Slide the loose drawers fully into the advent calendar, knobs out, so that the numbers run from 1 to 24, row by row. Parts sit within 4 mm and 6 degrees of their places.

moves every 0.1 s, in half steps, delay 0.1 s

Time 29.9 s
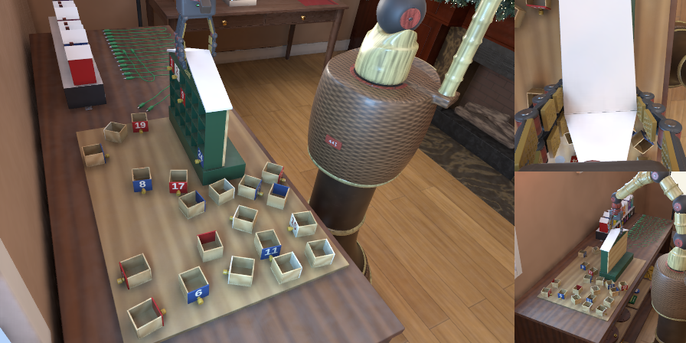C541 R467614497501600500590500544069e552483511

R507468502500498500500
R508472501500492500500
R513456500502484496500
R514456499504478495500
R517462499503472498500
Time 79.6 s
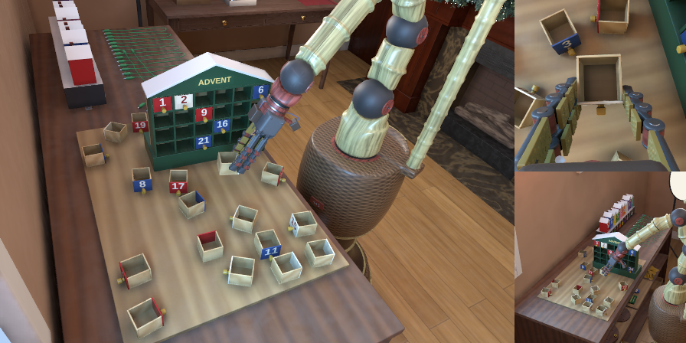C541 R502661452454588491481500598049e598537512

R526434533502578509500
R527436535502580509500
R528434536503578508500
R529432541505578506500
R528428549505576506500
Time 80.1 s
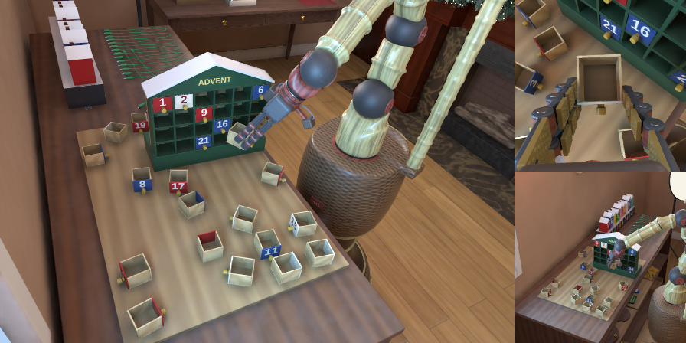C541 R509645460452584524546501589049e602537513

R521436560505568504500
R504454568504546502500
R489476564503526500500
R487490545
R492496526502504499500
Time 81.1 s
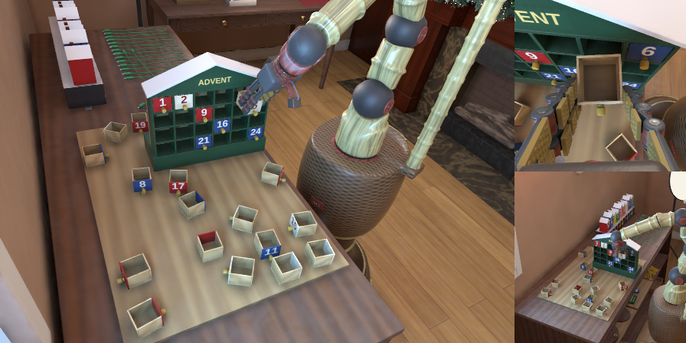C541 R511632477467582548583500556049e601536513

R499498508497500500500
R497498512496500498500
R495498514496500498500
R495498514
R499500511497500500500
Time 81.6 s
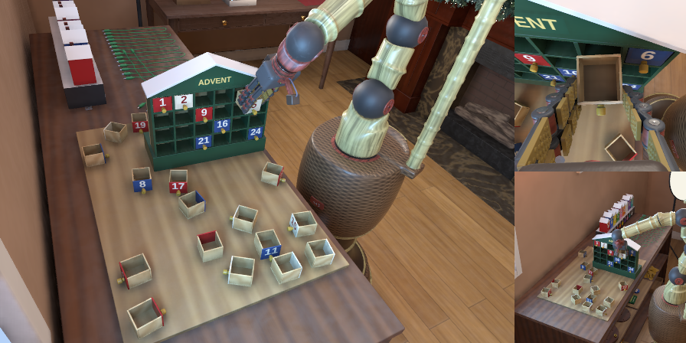C541 R510632479468583546583501556049e602536514

R503502510
R503502510499502498500
R499498511496504498500
R494496512495508496500
R493494513494508495500
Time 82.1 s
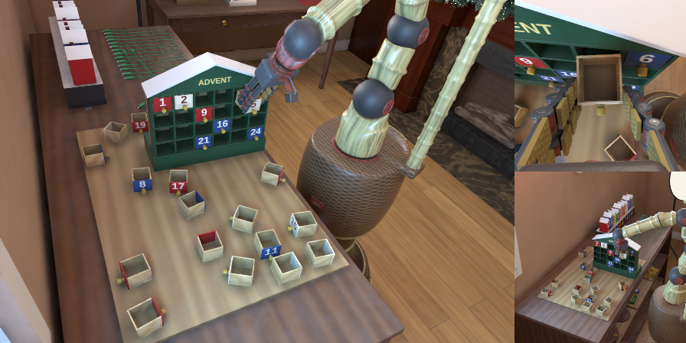C541 R509633481470584544583501555049e603536515

R493494513494510495500
R493494513492508496500
R493494510493508498500
R494494512495508496500
R493494510495508496500
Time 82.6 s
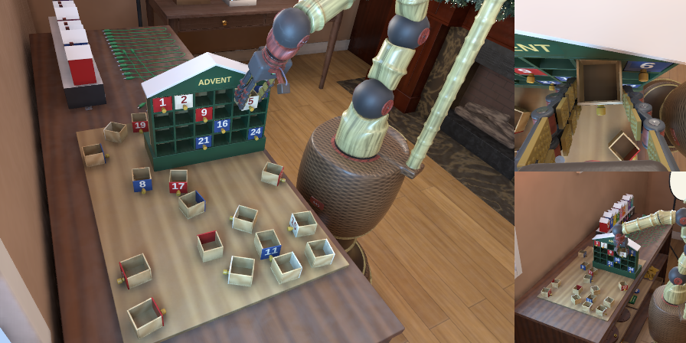C541 R507632483475588541587501549049e602536515

R494496512495508496500
R493496510495508496500
R493494510495506496500
R495494509496506498500
R498494507497504500500
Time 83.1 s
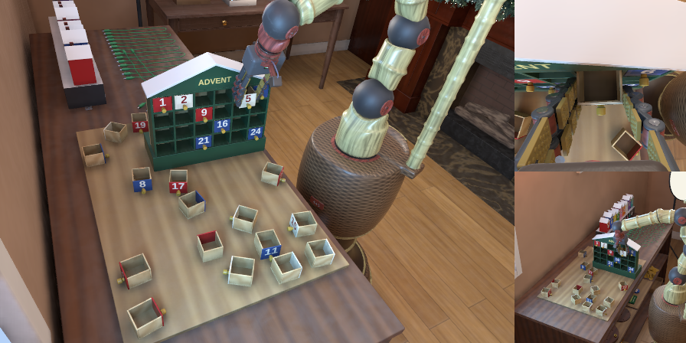C541 R505631485481591538590500544049e600536514

hold
hold
R501498502500500500510
hold
hold
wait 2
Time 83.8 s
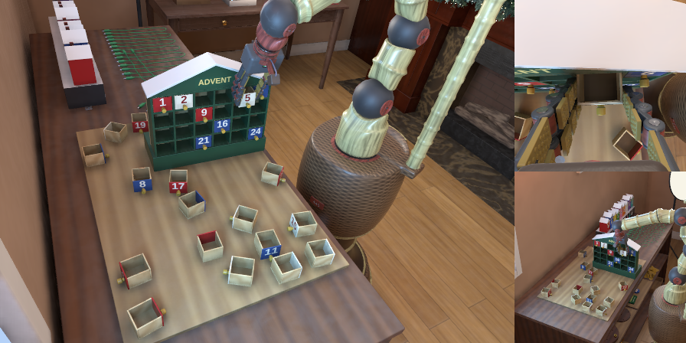C541 R505631485482591537590501543049e600536514

hold
hold
R507498490
R515498473
R521498459
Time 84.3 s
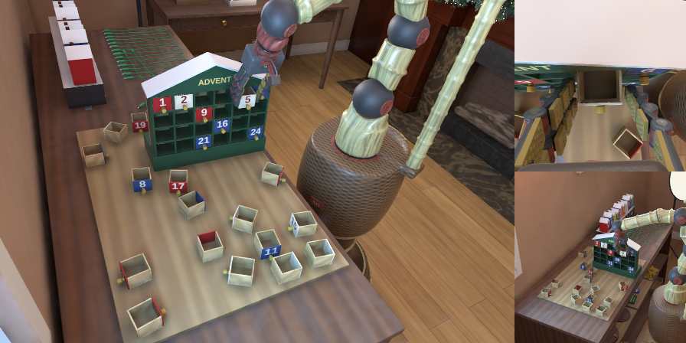C541 R506631484482591537590501543059e600536514

R523498455
R524498469
R523498490
R523498513
R518498527499500498500
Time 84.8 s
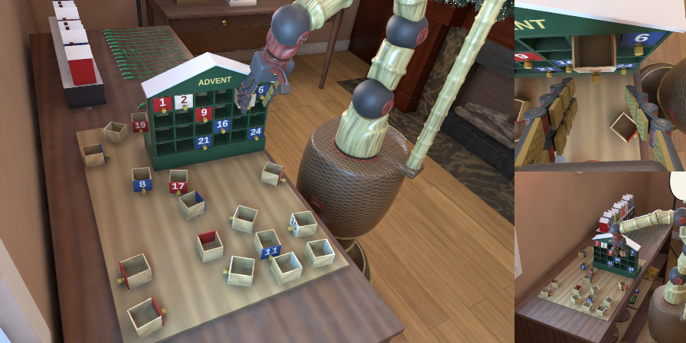C541 R511631476481591538590501543059e600536513

R505496536
R492496542
R484498542
R485498537
R491498527
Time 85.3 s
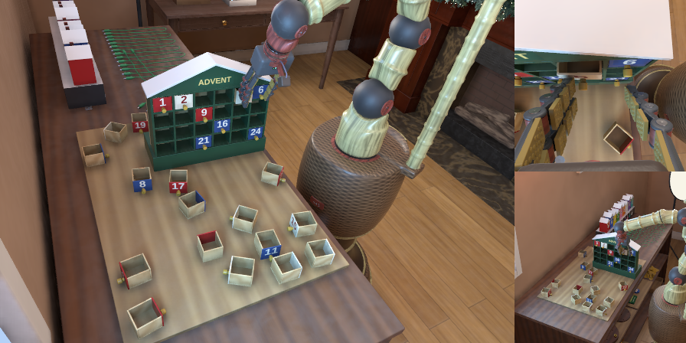C541 R511631485482591537590500543059e604535517

R493496518
R496496511
hold
hold
R509498485
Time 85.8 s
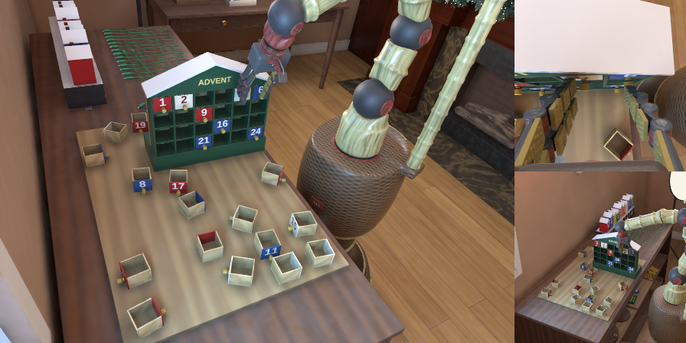C541 R509631488482591537590500543059e604535517

R520502464500498500500
R539522445500484500500
R553548437500468500500
R561570445500454500500
R560582457500444500500
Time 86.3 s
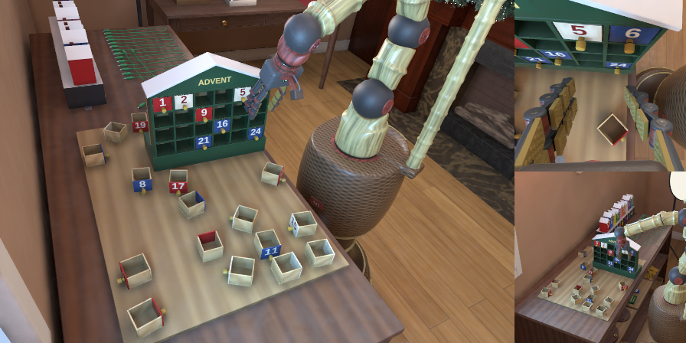C541 R517638476477591535583500556059e605536517

R559588465499438498500
R556590467499436498500
R556590467497440500500
R554586469497448500500
R545570476498462497500
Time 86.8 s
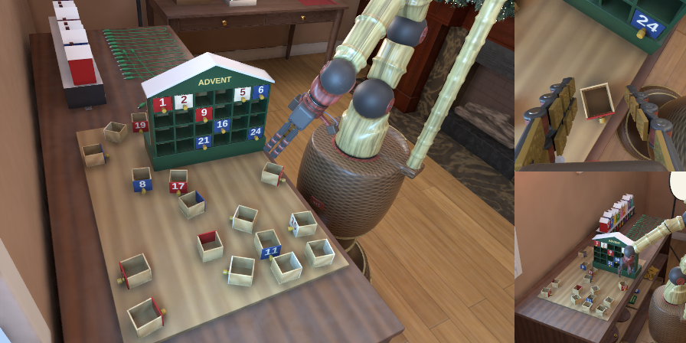C541 R532660467462590519544500590059e609538522

R532550483498476497500
R517526492
hold
hold
hold
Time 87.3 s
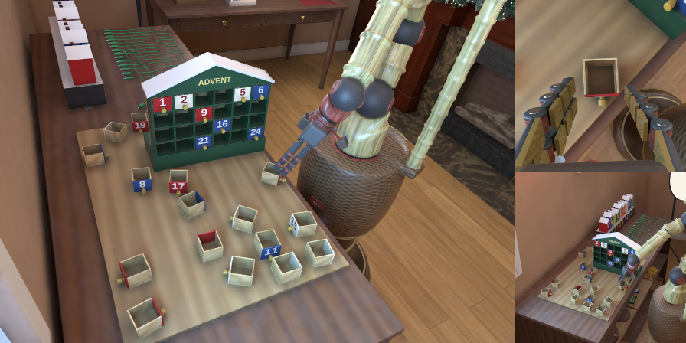C541 R537670463460591513531500595059e608540521

hold
hold
R500498503
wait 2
R494510505
R489522509501498502500
R487540510
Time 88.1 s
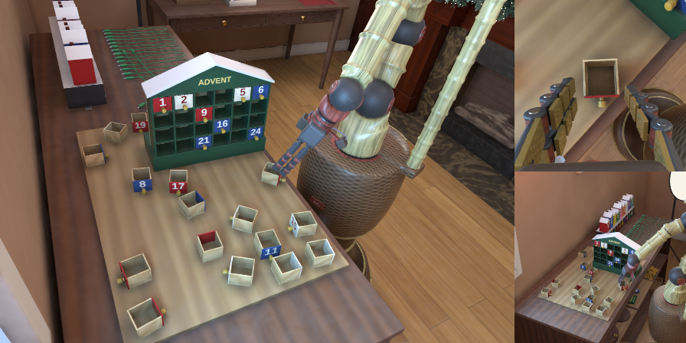C541 R537671464460591513531500595059e608540521

R490548507
R495546506
R499534506498500501486
R502520503
hold
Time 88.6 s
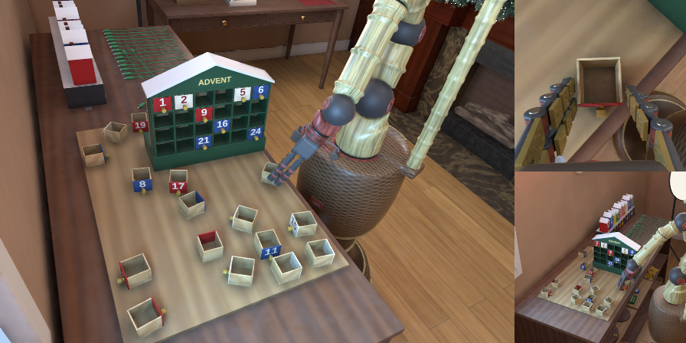C541 R535682465460591513530500595059e603543514

R500500503
hold
R500498503
R501494502
R498476501e510500513
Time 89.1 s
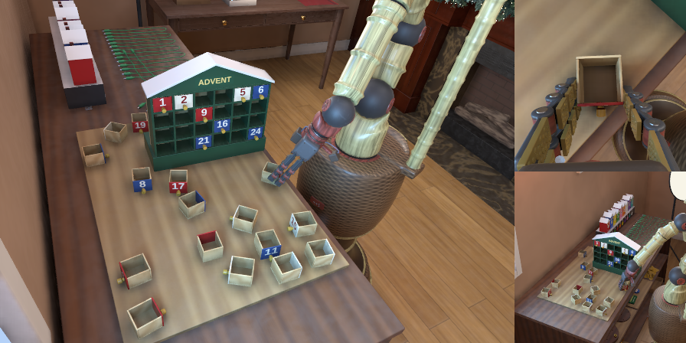C541 R535683465459591513530500595049e603543513

R491456502501506502494e511496517
R460448500502522506500e494496492
R425452494505540509500e465500454
R401468493507554512500
R394480493508562514500
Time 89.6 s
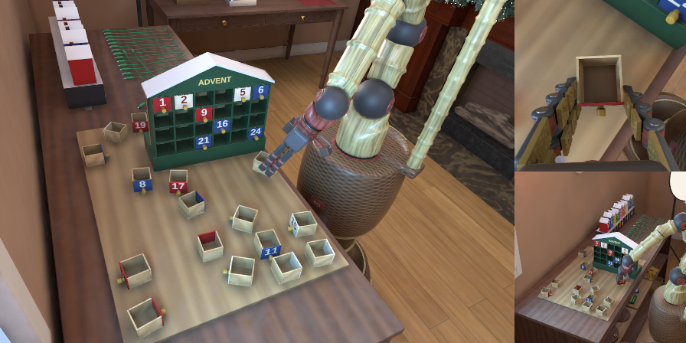C541 R525673464460589522548500588049e602542512

R391486503511562514500
R394486516510556513500
R414490536507538510500
R441492551505520506500
R470494546504508505500
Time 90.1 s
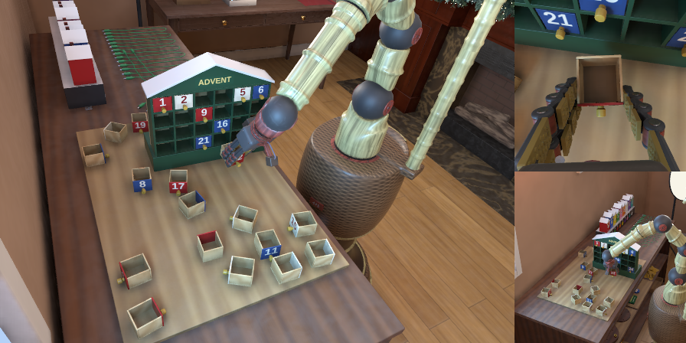C541 R500671467468583546581499558049e582548494

R486494531
hold
hold
hold
hold
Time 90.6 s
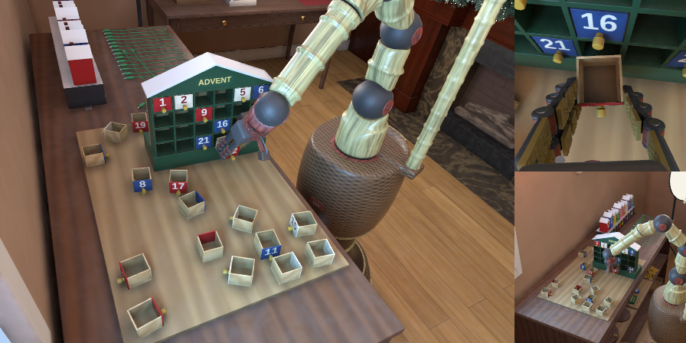C541 R497670472468582547583500556049e580549495

R501498504
R498498507
R496498511497500500500
R494498512
R497500512
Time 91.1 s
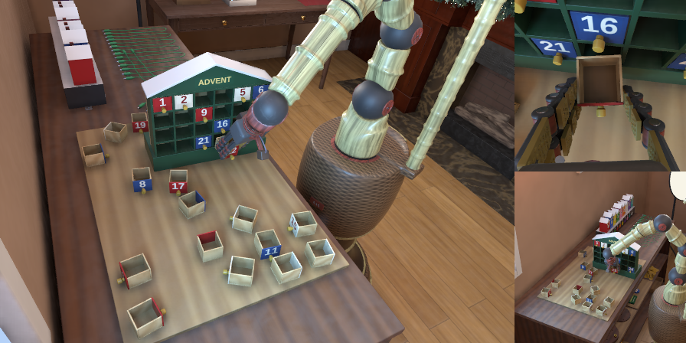C541 R496670473468583547583500556049e580549495

R501502512
R503504510
R500500510499502498500
R496498511495506496500
R491496512492508496500
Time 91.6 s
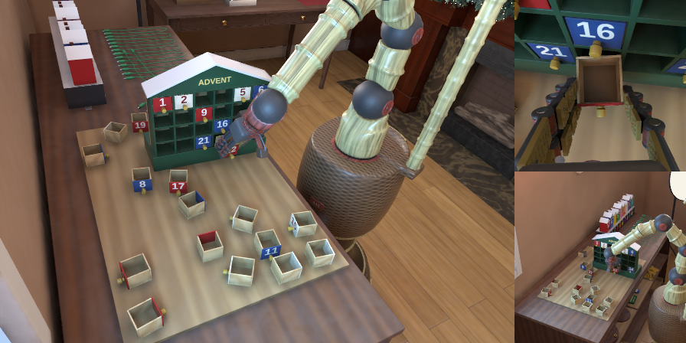C541 R496671475469583546583500556049e580549496

R493494513492508496500
R493494510492508496500
R493494510494508495500
R493494510494508495500
R493494510493508498500
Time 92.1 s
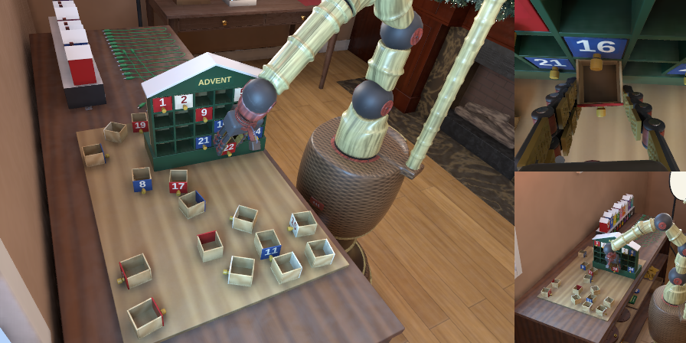C541 R494670477475587542587500550049e579548498

R493494510493508498500
R493494510493508498500
R493494510493508498500
R495494506
R498494504497502500500
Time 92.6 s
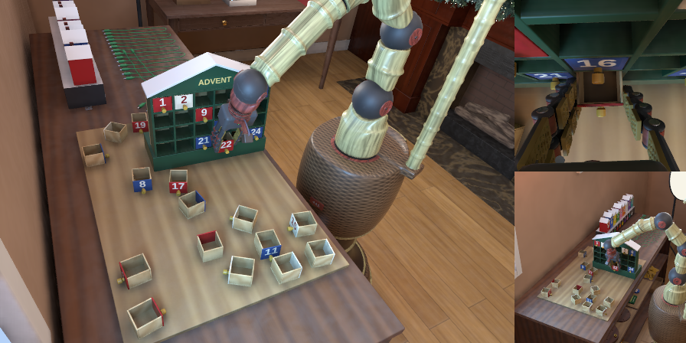C541 R492669479480590539590501543049e577547499

hold
hold
hold
R501498502500500500510
hold
hold
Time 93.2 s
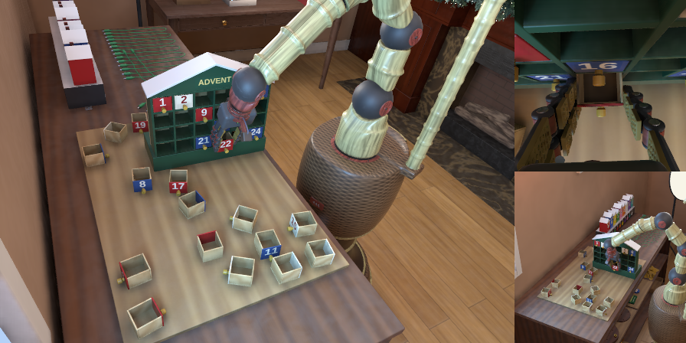C541 R492669479481590538590501543049e577547500

hold
hold
hold
R507496492
R515498476
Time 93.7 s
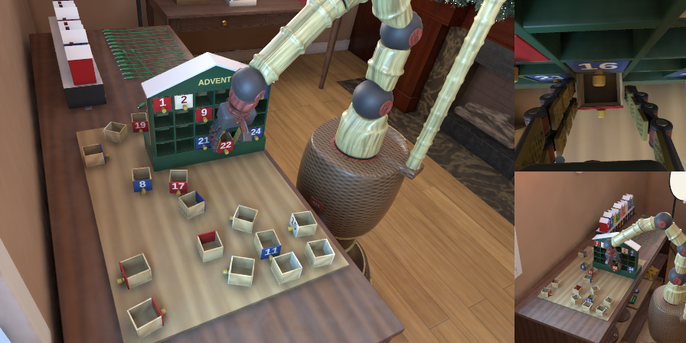C541 R492669479481590538590501543059e577547500

R522498460
R525498453
R525498463
R523498485
R522496509
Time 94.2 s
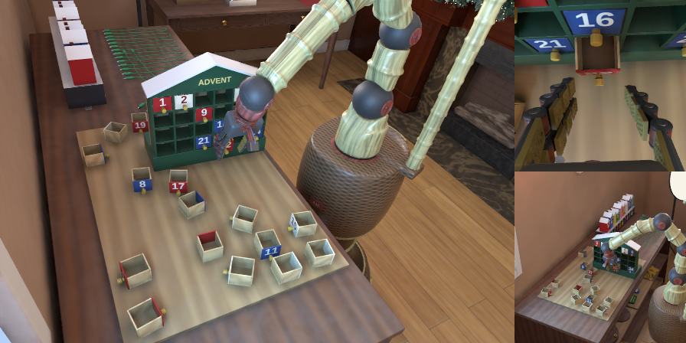C541 R497669470481590538590501543059e578548497

R518494524
R507494535500502497500
R494496542
R484498542500500500500
R485498539
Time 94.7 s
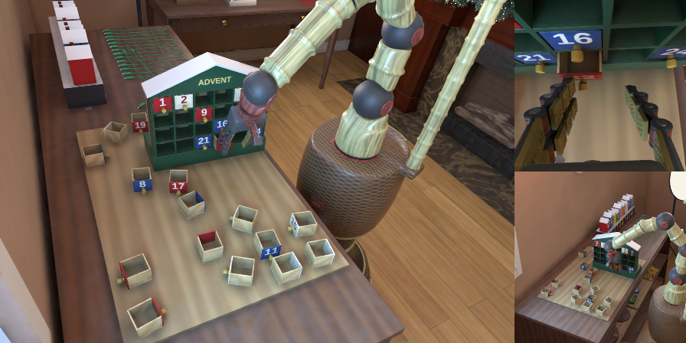C541 R499669477482591539590500543059e580546500

R489496531
R493496520
R496498511
hold
hold
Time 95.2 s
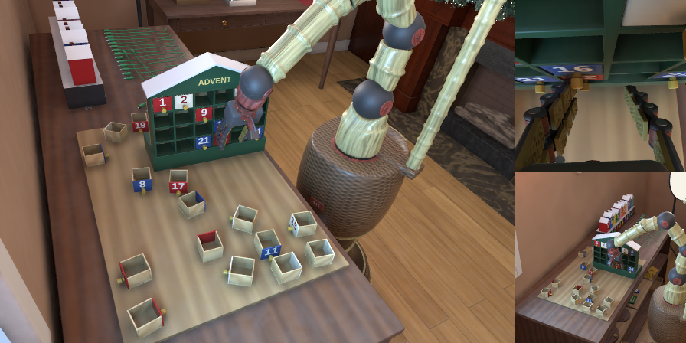C541 R496669482481591538590500543059e581546502

R509498485
R513498465500502500500
R499496433500506500500
R473496412500510500500
R441496407500516500500
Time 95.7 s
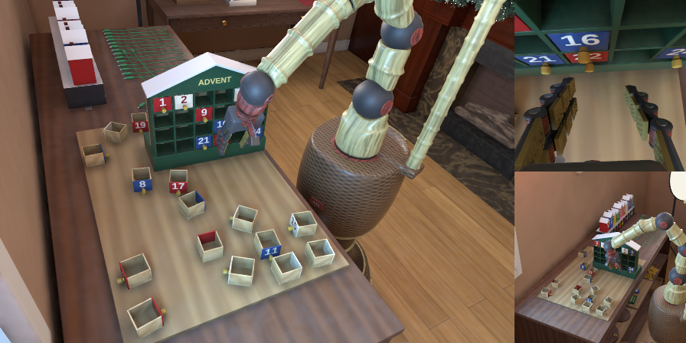C541 R496668473482590539591501541059e579547499

R417496415499520498500
R405492422497522500500
R404494425498522501500
R410496428498520501500
R416500433498516501500
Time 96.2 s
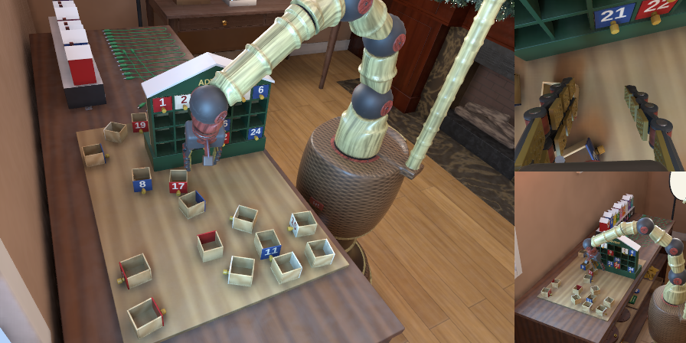C541 R475668451491590541597499524059e558558482

R434506450497512502500
R457512467
R480508487
R495498496500500503500
R501494502
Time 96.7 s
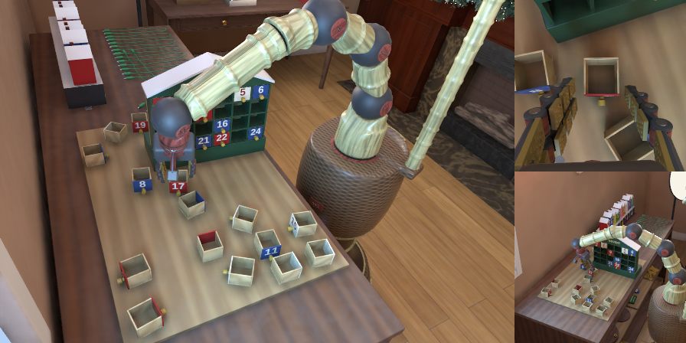C541 R462670440493591541599500516059e545570472

hold
hold
hold
R502508509499502498500
R502520516
R501538517502504499500
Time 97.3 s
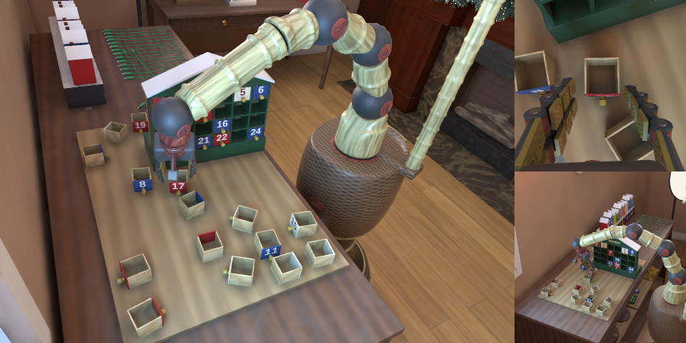C541 R462670441493591541599500516059e545570472

R501546512
R502546506
R502534503498500501486
R501516502498500501500
R504504502
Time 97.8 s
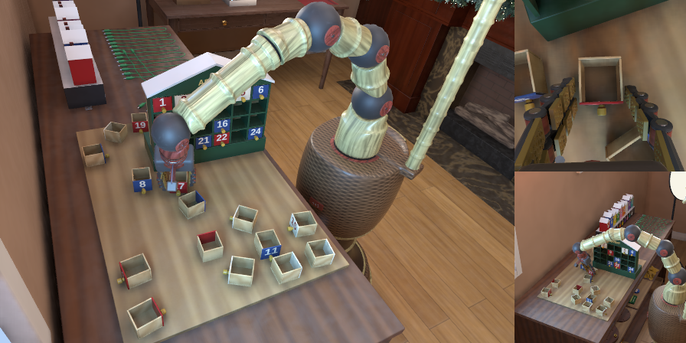C541 R462681443495591542599500514059e542574471

hold
R503498500
hold
R501494502
R502478503
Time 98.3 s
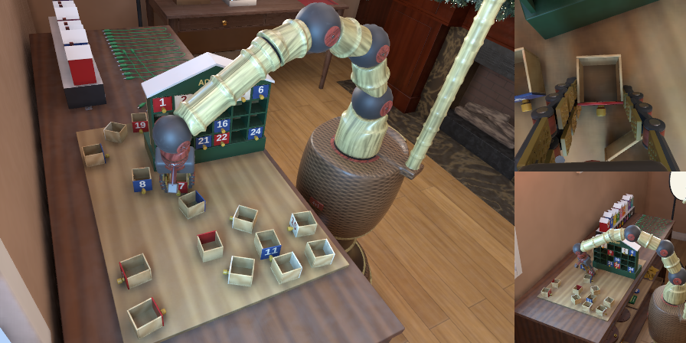C541 R462682443494591542599500514049e542574471

R509458505500498500494
R535442516503492500500
R566438530506486501500
R591444543508480501500
R603454549511474501500
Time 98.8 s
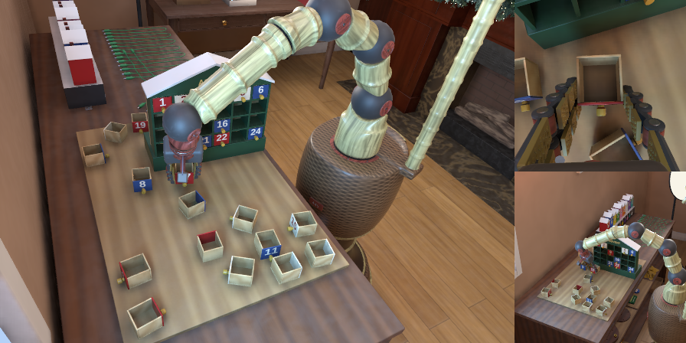C541 R468673446492590543598500519049e550566475

R609464550511472501500
R608466548512472503500
R606466550511472501500
R606466552511472501500
R600466562510476503500
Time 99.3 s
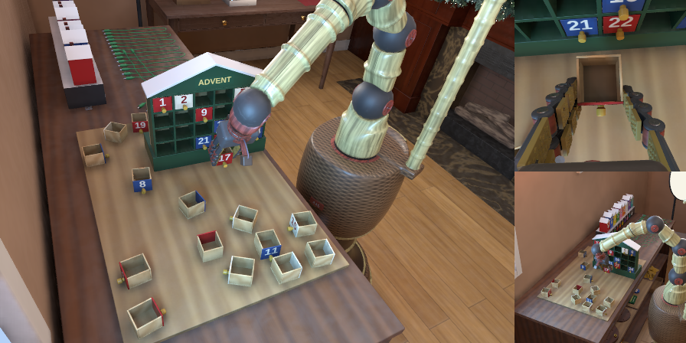C541 R495664458477585547590501543049e575550488

R588468571508480504500
R548476572506488501500
R510488565503494498500
R490496546
R488498527
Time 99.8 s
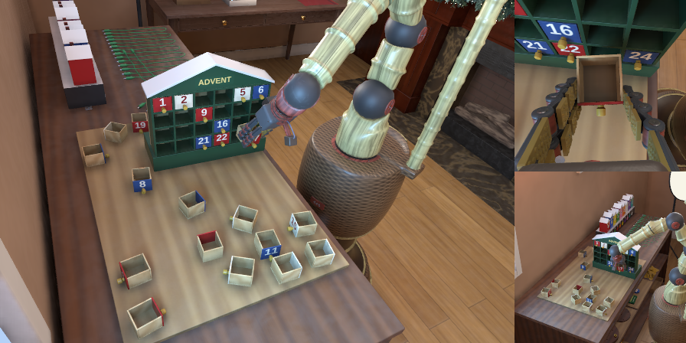C541 R512658474468582547582500557049e593543505

hold
hold
R502496503
hold
hold
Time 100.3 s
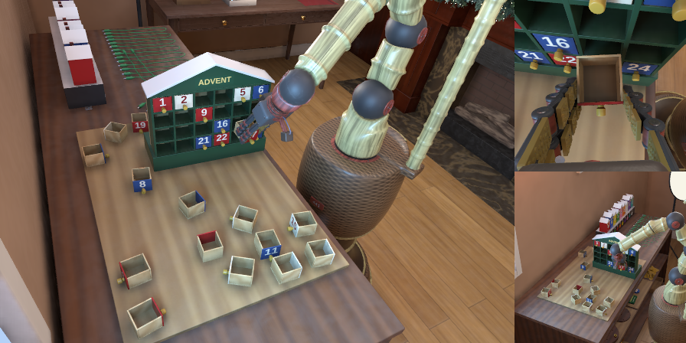C541 R510658478468582547582499557049e594543506

R498498507
R496498511
R495498514498502501500
R495498514
R500502513
